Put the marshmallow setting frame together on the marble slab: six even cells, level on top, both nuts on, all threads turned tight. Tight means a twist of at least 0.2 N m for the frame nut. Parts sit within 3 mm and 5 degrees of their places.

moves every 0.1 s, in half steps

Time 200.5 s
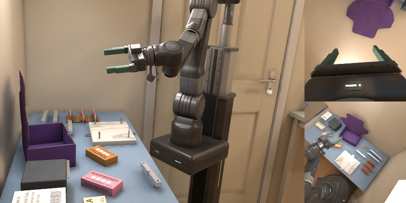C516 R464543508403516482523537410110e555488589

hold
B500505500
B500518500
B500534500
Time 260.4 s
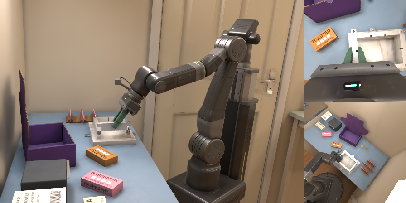C516 R470610528448584484471500596016e583529565

R500510500
R500510498
R500510498
R500510498
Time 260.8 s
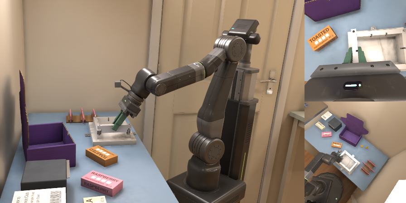C516 R470612528448584484471500596016e582529564

R500510498
R500508500
R500508500
R500508500
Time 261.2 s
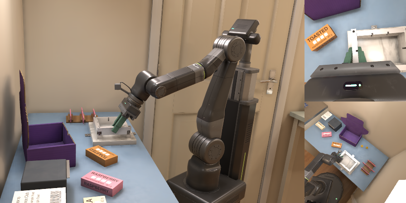C516 R470614528448584484471500596016e581529564

R500510500
R500510500
R500512500
R500516500
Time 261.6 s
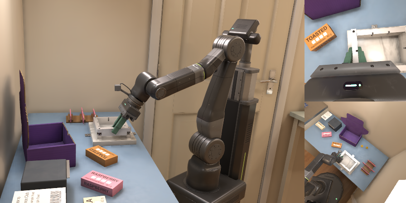C516 R470615528448584484471500596016e581529563

R500520500
R500500500
hold
hold
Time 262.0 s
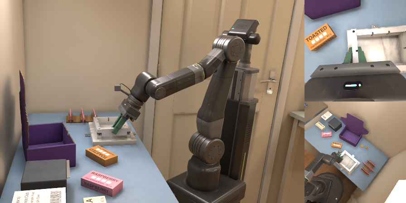C516 R470615528448584484471500596016e581529564

hold
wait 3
R500494498500500502500
R500490498
R498492498
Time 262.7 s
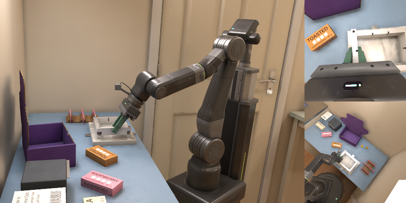C516 R470614528448584484471500596016e581529564

R498498500498500502500
R498502500
R498508500
R498512500
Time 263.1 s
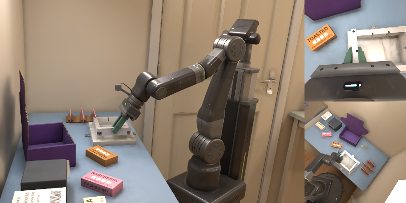C516 R470615528447583483471501596016e581529564

R498512500
R498516500
R498520500
R498500500500500500500
R498500500500500498500
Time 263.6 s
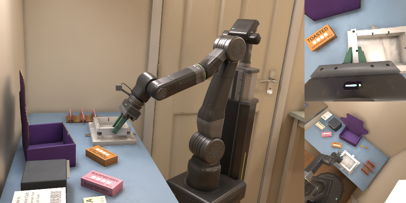C516 R470615528446583483471501596016e582529564

hold
hold
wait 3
R498498498
R498496498
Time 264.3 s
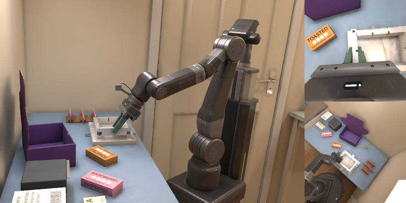C516 R470615528447583483471501596016e581529564

hold
hold
R498500500
R498506500
R498510500
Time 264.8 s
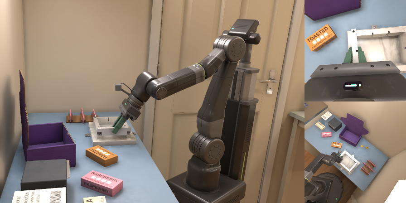C516 R470615528447583483471501596016e581529564

R498512500
R498516500
R498522498
R498500500500500500500
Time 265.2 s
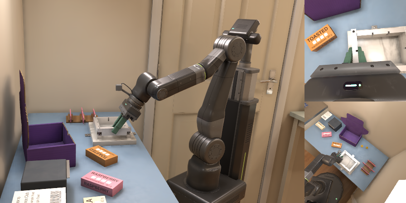C516 R470615528446582483471500596016e581529564

hold
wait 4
R498500498
R498498498
R498496498
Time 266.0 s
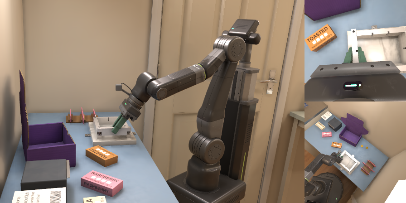C516 R470615528446583483471500596016e582529564

R498494498
R496496497500502502500
R496502497
R496506497500500502500
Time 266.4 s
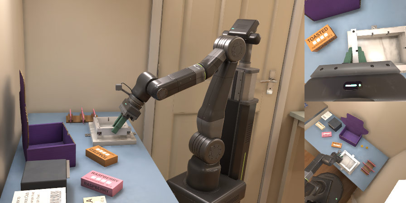C516 R470615528446583484472500596016e582529564

R496510497
R496512499
R496516499
R498522500
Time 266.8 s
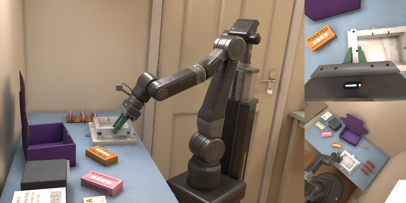C516 R470615528445582483472500596016e581529564

R498500500
hold
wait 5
R496498497500500502500
R496496497
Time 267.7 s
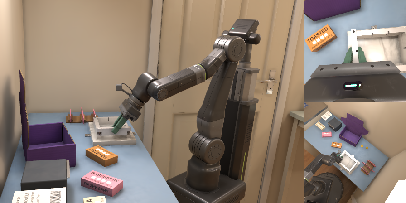C516 R470615528445582484472500596016e582529564

R494494497499500504500
R494496497
R494500497
R494506497
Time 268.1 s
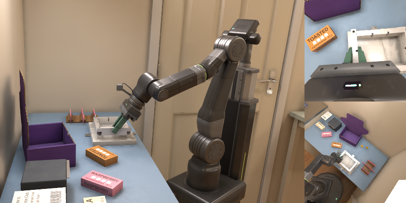C516 R470615528445582483471500596016e582529564

R494510497
R494512497
R494518497
R494522497
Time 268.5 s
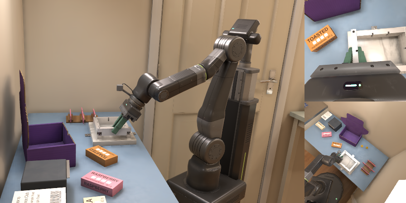C516 R470615528444581483471500596016e582529564

R496500497
hold
hold
hold
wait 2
